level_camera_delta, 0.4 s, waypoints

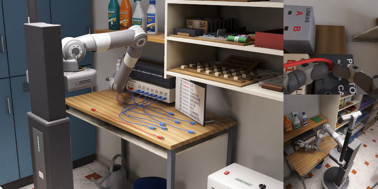R -124 575 2563, 12 -7 99, 0 -100 -7, 5, tips 0 -16 158, 30 94 177, 0 12 161, -30 95 177. Camera 1544, 0 27 96, 100 0 0

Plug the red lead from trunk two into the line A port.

R505500504500502500495t500507495i500500500m500491495r500500500
